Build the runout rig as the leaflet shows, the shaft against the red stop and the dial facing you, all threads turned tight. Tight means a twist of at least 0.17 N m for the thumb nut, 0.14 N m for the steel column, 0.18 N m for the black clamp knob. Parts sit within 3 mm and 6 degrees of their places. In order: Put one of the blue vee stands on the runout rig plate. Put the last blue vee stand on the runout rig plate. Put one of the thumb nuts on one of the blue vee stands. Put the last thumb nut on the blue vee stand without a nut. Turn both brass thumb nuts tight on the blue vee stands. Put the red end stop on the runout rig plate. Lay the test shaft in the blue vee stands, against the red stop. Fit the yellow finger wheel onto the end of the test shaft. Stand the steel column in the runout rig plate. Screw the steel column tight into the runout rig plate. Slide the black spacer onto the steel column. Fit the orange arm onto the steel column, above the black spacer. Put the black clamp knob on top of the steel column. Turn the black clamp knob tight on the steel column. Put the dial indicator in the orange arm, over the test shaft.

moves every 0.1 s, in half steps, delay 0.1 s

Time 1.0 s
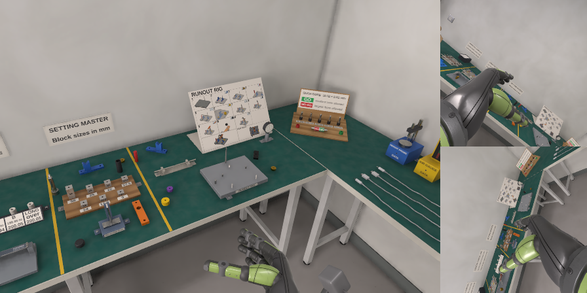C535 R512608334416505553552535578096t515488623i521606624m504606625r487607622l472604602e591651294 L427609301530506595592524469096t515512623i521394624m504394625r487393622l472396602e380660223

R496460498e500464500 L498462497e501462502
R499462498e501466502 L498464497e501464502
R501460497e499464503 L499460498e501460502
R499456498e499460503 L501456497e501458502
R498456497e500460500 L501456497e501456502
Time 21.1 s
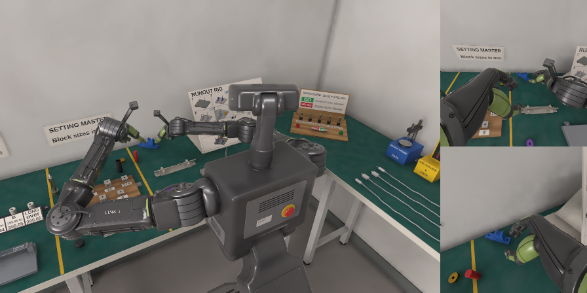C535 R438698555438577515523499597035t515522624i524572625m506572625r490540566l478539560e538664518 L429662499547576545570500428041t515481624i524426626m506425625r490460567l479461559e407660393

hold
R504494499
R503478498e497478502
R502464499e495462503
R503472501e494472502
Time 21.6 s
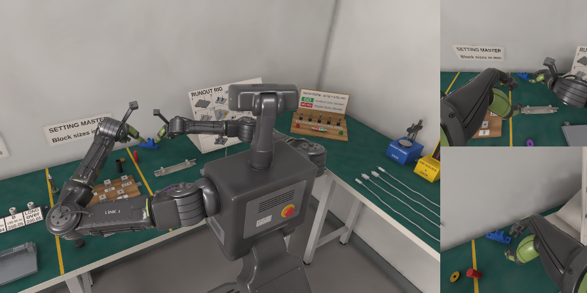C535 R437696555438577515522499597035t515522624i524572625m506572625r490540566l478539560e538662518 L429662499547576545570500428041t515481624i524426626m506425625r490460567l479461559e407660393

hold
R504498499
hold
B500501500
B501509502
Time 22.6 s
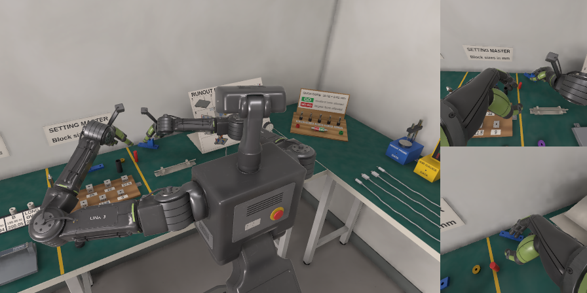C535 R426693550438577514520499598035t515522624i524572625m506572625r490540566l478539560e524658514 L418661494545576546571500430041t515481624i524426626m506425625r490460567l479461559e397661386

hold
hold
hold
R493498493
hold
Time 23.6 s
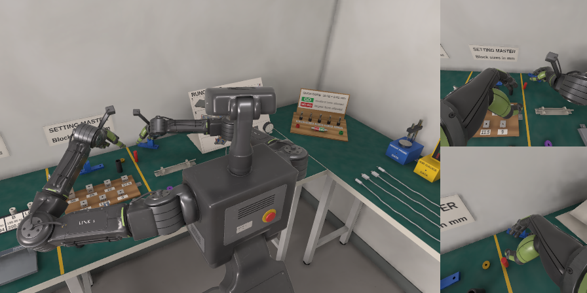C535 R419693547438577513519499598035t515522624i524572625m506572625r490540566l478539560e521658513 L412662490545576547572500430041t515481624i524426626m506425625r490460567l479461559e394661384

R569514528
R585516537498504501500e575510541
R579514536499504503500
R549508520
hold
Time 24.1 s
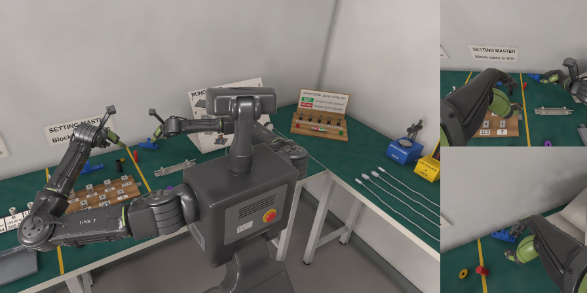C535 R433696553438577514522500598035t515522624i524572625m506572625r490540566l478539560e536660521 L412662490545576546572500430041t515481624i524426626m506425625r490460567l479461559e394661384

hold
R499498498
R501500502
R497504514
R489512527
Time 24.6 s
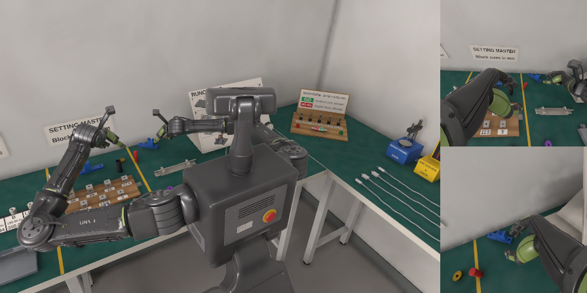C535 R436697555438577515522499598035t515522624i524572625m506572625r490540566l478539560e538661522 L412662490545576546572500430041t515481624i524426626m506425625r490460567l479461559e394661384

R478520539
R472526548
R472530545500502500500
R476532535
R483532521e463508477
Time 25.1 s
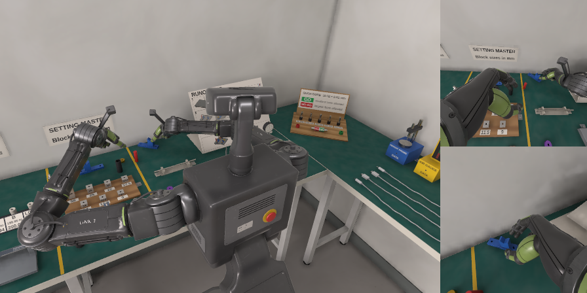C535 R431702565438577514522500597035t515522624i524572625m506572625r490540566l478539560e530664517 L412662490545576546572500430041t515481624i524426626m506425625r490460567l479461559e394661384

R489532509
R493524504
R496518501
R497510499
hold
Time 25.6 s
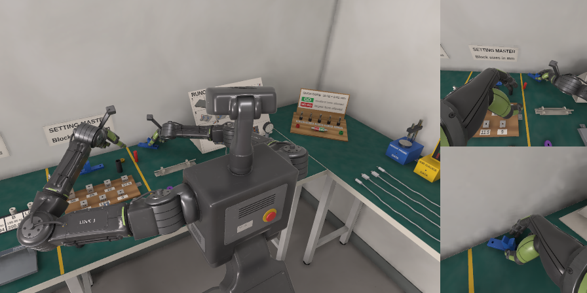C535 R426711569438577515523500597035t515522624i524572625m506572625r490540566l478539560e523667513 L412662490545576546572500430041t515481624i524426626m506425625r490460567l479461559e394660384

R503500498
hold
hold
hold
R500498500t500504500i500496500m500496500
R497498499
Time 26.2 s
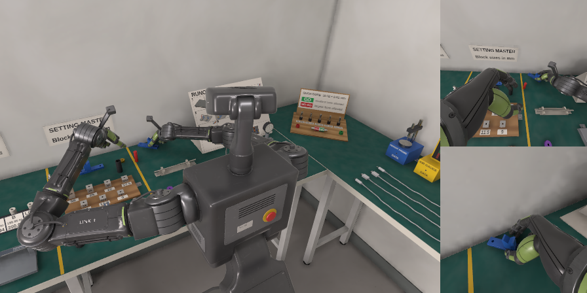C535 R426712569438577515523499597035t515522624i524572625m506572625r490540566l478539560e523667512 L412662490545576546572500430041t515481624i524426626m506425625r490460567l479461559e394660384

Ri500496500m500496500
Rt500503500i500496500m500496500
R503498498t500503500i500496500m500496500
Ri500496500m500496500
Rt500503500i500495500m500496500
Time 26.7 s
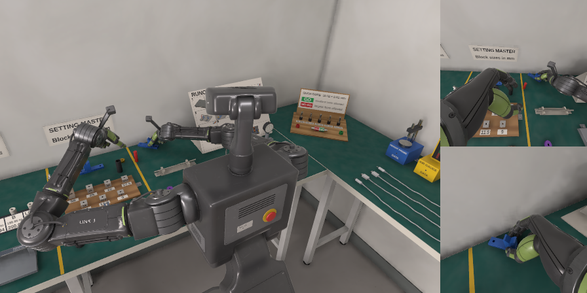C535 R425713569438577515523500597023t515527624i524565625m506565625r490540566l478539560e522667512 L412662490545576546572500430041t515481624i524426626m506425625r490460567l479461559e394660384

Rt500503500i500495500m500496500
Rt500503500i500495500m500496500
Rt500498500i500495500m500496500
Ri500495500m500496500
Ri500495500m500496500
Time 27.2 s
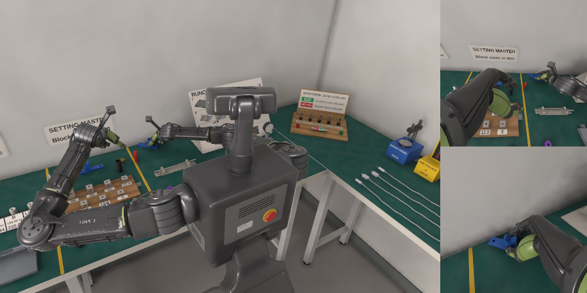C535 R425713569438577515523500597016t515528624i524558626m506559625r490540566l478539560e522668512 L412662490545576546572500430041t515481624i524426626m506425625r490460567l479461559e394660384

Ri499500500m500496500
R503494498m500495500
R503480498t500501500m500495500
R506460498500496500500t500504499i500497499m500499499r500500499
R518434495500486500500t501510498i500494498m499498498r500500498l501501498
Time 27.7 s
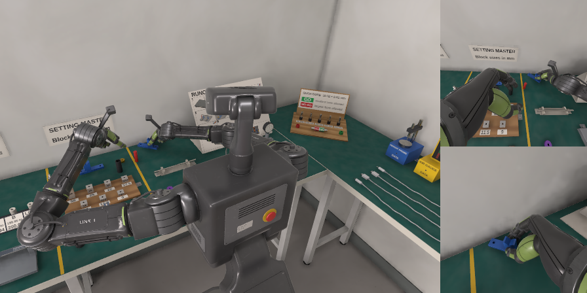C535 R425710569438577515522500597015t515526624i523557626m507554626r490540566l478539560e522667512 L412662490545576546572500430041t515481624i524426626m506425625r490460567l479461559e394660384

R532414491500472500500t501516497i499492498m499496497r500500497e567460547
R543406488500462500500t501514497i499493498m499495497r500500497l501500497e580458548
R544406487500458500500m500496498r500500497l501500497e579456539
R544406487498456501500t499497502i501500501m501500502r500500502l500500502
R548410485498456501500t499497503i501500502l500500503
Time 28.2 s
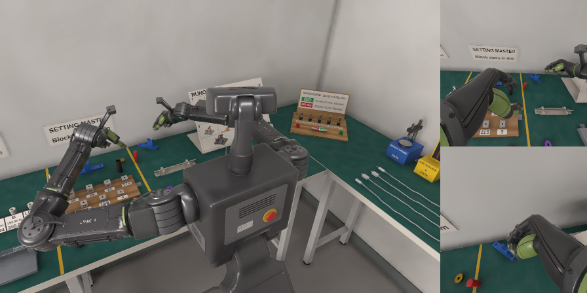C535 R434687566436577496493499600000t516540622i523550624m506550622r490540563l479539556e539657523 L412662490545576546572500430041t515481624i524426626m506425625r490460567l479461559e394660384

R543430486500464500500t499498502
R525466491500482500500t500503501m500500501
Rt500505500
Rt500505500m500499500
R502498499t500502499i500499499
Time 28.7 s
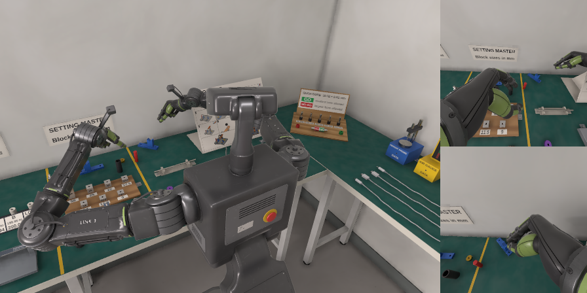C535 R441676563439577482472500596000t515539625i524550626m506551625r490540566l479539560e551652526 L412662490545576546572500430041t515481624i524426626m506425625r490460567l479461559e394661384

Rt501507497i499496498m499496498r500500499l500500499
Rt501512495i498494497m499494497r500500497l500500497
Rt500504499i499499499m500498499l501500497
Rr500500497
Ri500499500r500500498l501500498
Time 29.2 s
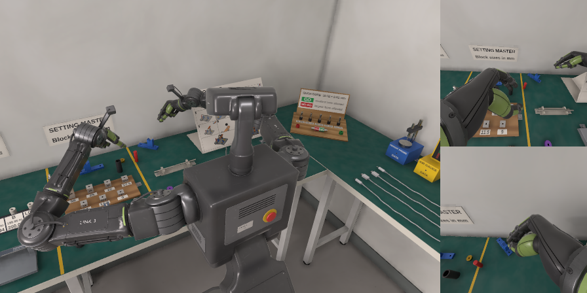C535 R441676562439577482472500596000t515542623i523549625m506549625r490540564l479539557e551652526 L412662490545576546572500430041t515481624i524426626m506425625r490460567l479461559e394661384

R501508494500508500500t501500500i500501501m500501500
R497524485500520500500t500492501i501510502m500510501r500500501l500500501
R492544474500534500500t500483501i502517501m500517501r500501503
R490560466500548500500t500481500i501518500m500519500
R488560464500550500500i500516500m500514500r500500502l500500502
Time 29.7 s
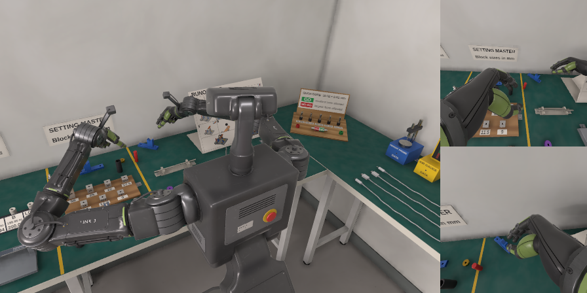C535 R439683559437577495492500600016t515531625i525562627m507562626r490540564l479539557e549654526 L412662490545576546572500430041t515481624i524426626m506425625r490460567l479461559e394661384

R489554469501544502500i499508499r500500502
R493540478503534501500t500498500i499503499l500500502e455516482
R497528485500524500500
R499514491500514500500
R501508494500508500500
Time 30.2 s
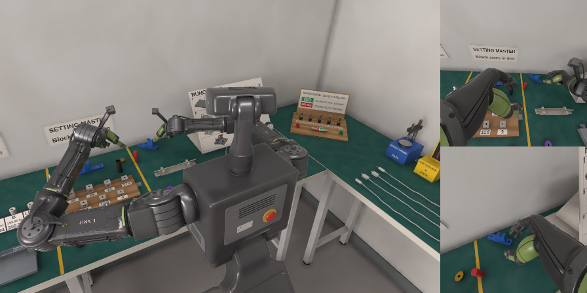C535 R436695554438577517525499597036t515521624i524572625m507572626r490541566l479539560e537660522 L412662490545576546572500430041t515481624i524426626m506425625r490460567l479461559e394660384

hold
R502498499
R502498499
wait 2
R495506511
R486514526
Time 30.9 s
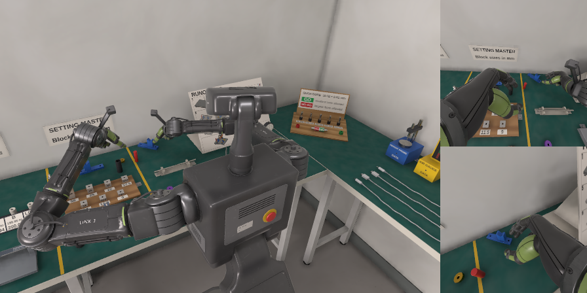C535 R436696554439577518527499596036t515521624i524572625m507572626r490541566l479539560e536661521 L412662490545576546572500430041t515481624i524426626m506425625r490460567l479461559e394661384

R476522540
R472526548500500500500
R471532543
R476534535
R481532522
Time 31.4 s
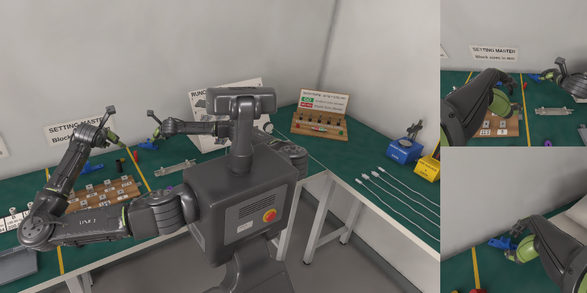C535 R429703564439577518527499596036t515521624i524572625m507572626r490541566l479539560e527664516 L412662490545576546572500430041t515481624i524426626m506425625r490460567l479461559e394661384

R488530511
R492526503
R496518501
R500512500
R502504499
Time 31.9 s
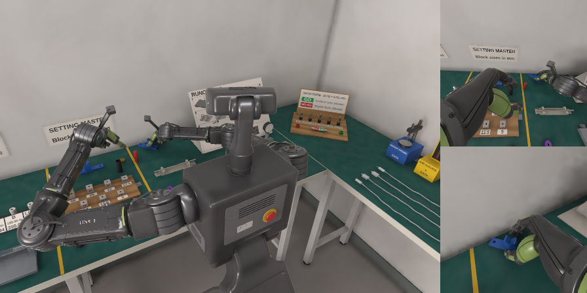C535 R425711568439577518527499596036t515521624i524572625m507572626r490541566l479539560e521668511 L412662490545576546572500430041t515481624i524426626m506425625r490460567l479461559e394661384

hold
R502498499
hold
hold
hold
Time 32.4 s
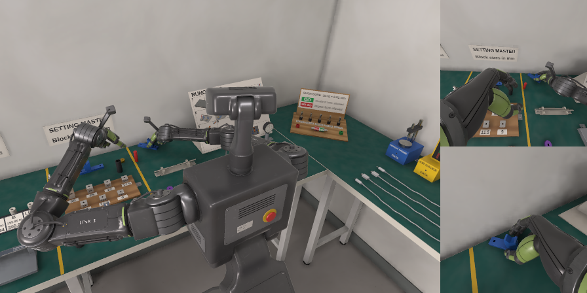C535 R425713568439577518527499596036t515521624i524572625m507572626r490541566l479539560e520668510 L412662490545576546572500430041t515481624i524426626m506425625r490460567l479461559e394661384

Rt500506500i500495500m500494500
R504496499
Ri500495500m500494500
Rt500505500i500495500m500494500
Rt500504500i500495500m500494500
Rt500504500i500495500m500494500
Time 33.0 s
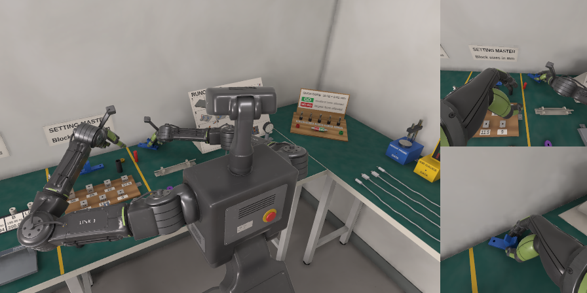C535 R425712568439577518527499596022t515528624i524565625m507564626r490541566l479539560e520668511 L412662490545576546572500430041t515481624i524426626m506425625r490460567l479461559e394661384

Rt500499500i500495500m500494500
Ri500495500m500494500
Ri500495500m500494500
Ri500495500m500499499
Ri500494500
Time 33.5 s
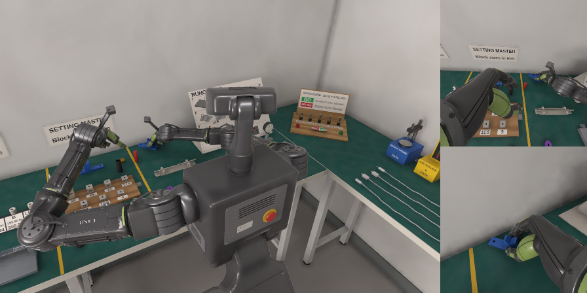C535 R425712568439577518527499596015t515527625i524558626m507556626r490541566l479539560e520668511 L412662490545576546572500430041t515481624i524426626m506425625r490460567l479461559e394661384

Ri500494500
Rt500505499i499498499m500498499
Rt500511498i499497498m499495499r500500498l500500499
Rt501516496i498495497m499493498r500500497l500500497
Rt501517495i498493497m499493497l501500497
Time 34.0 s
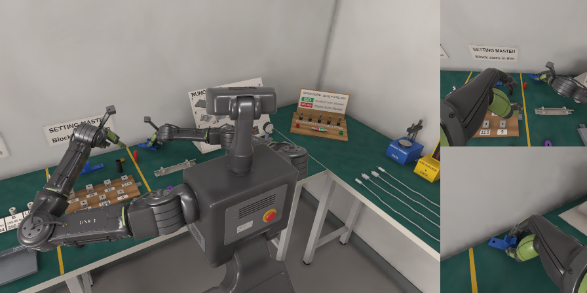C535 R425712568439577518527499596013t515528625i524556626m507556625r490541566l479539560e520668511 L412662490545576546572500430041t515481624i524426626m506425625r490460567l479461559e394661384

Ri498492497m500491496r500500497
Rt501515496i498491497r499500497l501501498
Rl500500498
Rr500500497l500500498
Rl500500498
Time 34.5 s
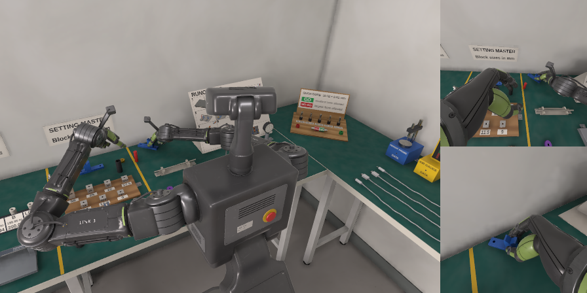C535 R425712568439577518527499596011t515529624i523555626m507555625r490540561l479540555e520668511 L412662490545576546572500430041t515481624i524426626m506425625r490460567l479461559e394661384

Ri499492497r500501497l500501498
hold
Rr500501498l500501498
hold
Ri498493497r500501498l500501498
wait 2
R503488498e497488502
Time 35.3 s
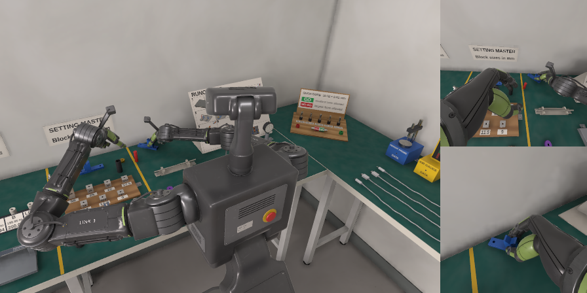C535 R425712568439577518527499596011t515529625i524555625m507555625r490542556l478541551e520668511 L412662490545576546572500430041t515481624i524426626m506425625r490460567l479461559e394661384

R503470498
R512446497500492500500
R529422493500476500500
R544410490500462500500
R551406486498456501500e593458549
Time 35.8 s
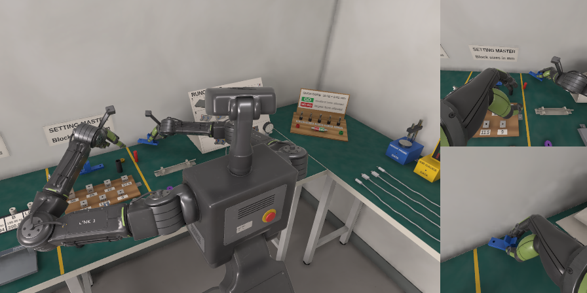C535 R426705567438577515522499597011t515529625i524555625m507555625r490542556l478542551e527663516 L412662490545576546572500430041t515481624i524426626m506425625r490460567l479461559e394661384

R553406482498452501500e589456540
R556410480500450500500e589460530
R567422477500448500500
R578438472498446501500
R588458470498448501500t502516496r499501500
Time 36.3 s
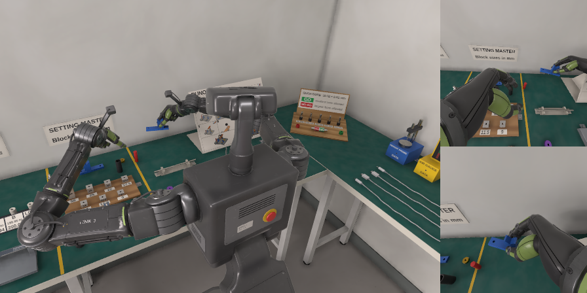C535 R442679561439578485475499597011t515529625i524555625m507555625r490542556l478542551e553653527 L412662490545576546572500430041t515481624i524426626m506425625r490460567l479461559e394660384

R593476467498450501500
R597490465498450501500
R595496463498450501500
R595498463498452501500m498491496
R595498463498452501500
